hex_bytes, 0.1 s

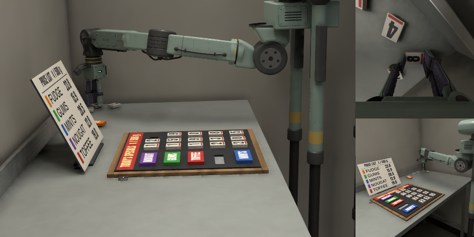R -332 458 2241, 0 100 0, -62 0 79, 41. Base. Camera 485, -1 23 97, 100 4 0

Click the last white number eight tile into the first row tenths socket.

8047E77A68037FE81CB99800800800
